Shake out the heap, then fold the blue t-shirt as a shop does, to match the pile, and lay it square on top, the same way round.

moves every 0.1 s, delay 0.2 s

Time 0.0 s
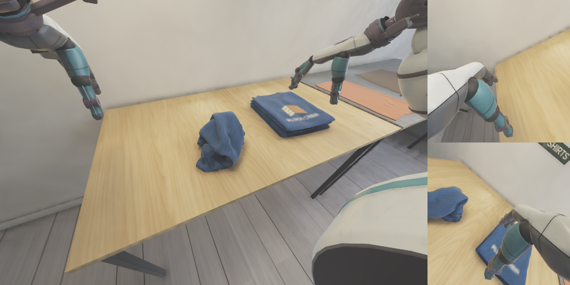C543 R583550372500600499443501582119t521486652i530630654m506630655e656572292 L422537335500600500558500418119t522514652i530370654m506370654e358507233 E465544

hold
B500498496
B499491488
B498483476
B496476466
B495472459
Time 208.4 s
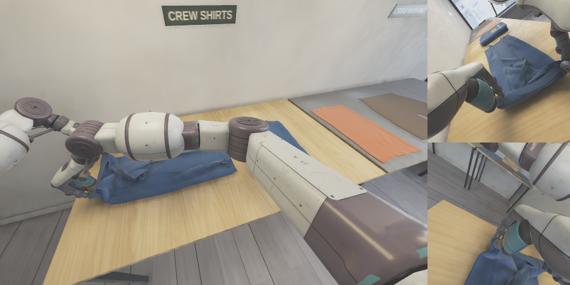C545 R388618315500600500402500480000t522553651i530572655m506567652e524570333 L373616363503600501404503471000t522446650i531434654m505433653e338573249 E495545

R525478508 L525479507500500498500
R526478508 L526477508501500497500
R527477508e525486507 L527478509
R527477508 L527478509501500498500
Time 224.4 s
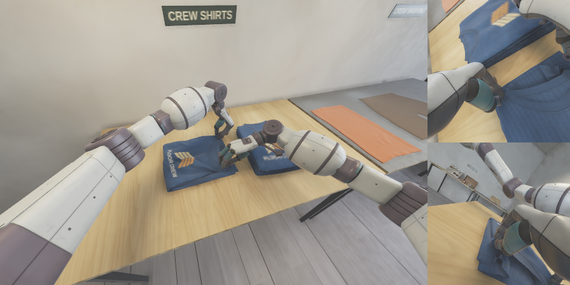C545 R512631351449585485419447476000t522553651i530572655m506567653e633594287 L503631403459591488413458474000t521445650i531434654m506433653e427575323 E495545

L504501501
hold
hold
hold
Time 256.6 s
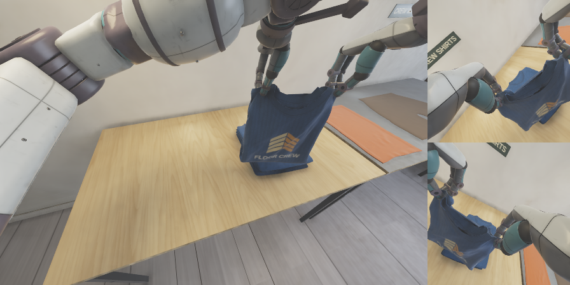C545 R592544354500600500485500599000t523552652i530572655m506566652e668527248 L538543357500600500490500401000t521449651i530429654m506430653e421518328 E495545

R515502503500494500500 L515501492500494500500e516473497
R514501503501495501500 L515500492500495500500e516469495
R514502502500495500500 L514502491500495500500e515473495
R514501501500495500500 L514501491500495500500e515482497
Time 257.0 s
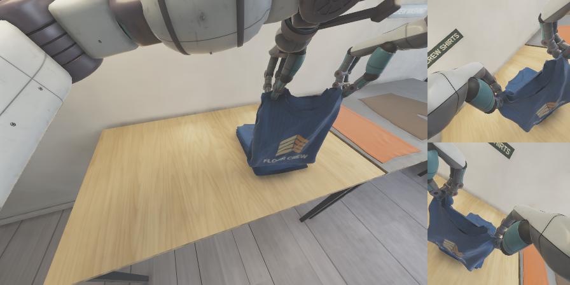C545 R597544355500600500478500598000t523552652i530572655m506566651e669529244 L544544353500600500497500400000t521449651i530429654m506430653e428505327 E495545

R513500502500495500500 L513500492500495500500
R512502502500496500500 L512502493500495500500
R511501503500496500500 L512501493500496500500e516493499
R512501503500496500500 L512502493500496500500e515487497
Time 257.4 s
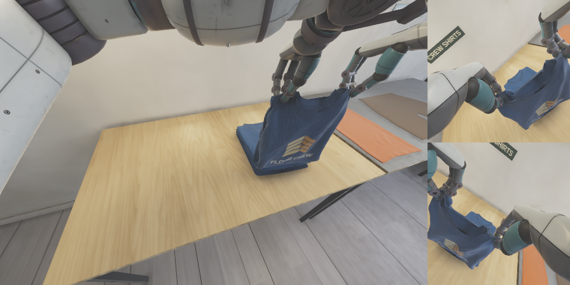C545 R603545356500600500471500596000t523552652i530572655m506566651e669530241 L549544350500600500505500400000t521449651i530429654m506430653e436499326 E495545

R511501501500496500500 L512502493500496500500e516485496
R511501501500496500500 L512501493500496500500e516487496
R510502501500496500500 L511502493500496500500e515491497
R509502502500496500500 L510501494500496500500
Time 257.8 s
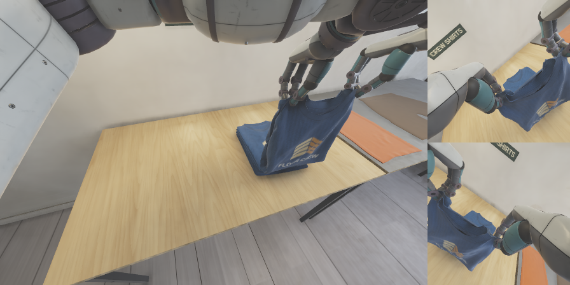C545 R608546357500600500465500594000t523552652i530572655m506566651e670531240 L555545347500600500511500401000t521449651i530429654m506430653e443494325 E495545

R506501502 L507500497
hold
hold
hold
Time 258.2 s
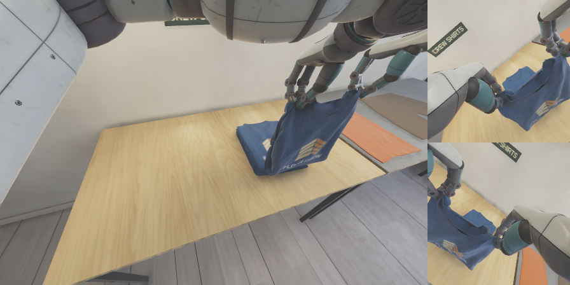C545 R611546357500600500461500592000t523552652i530572655m506566651e669532239 L558546345500600500515500401000t521449651i530430654m506430653e447493324 E495545

hold
hold
R500500500 L500500500
R499500501 L499500500
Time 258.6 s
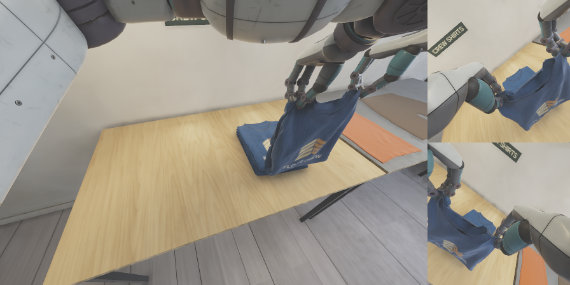C545 R611546357500600500462500592000t523552652i530572655m506566651e670532239 L558546345500600500515500401000t521449651i530430654m506430653e447493324 E495545

hold
hold
hold
hold
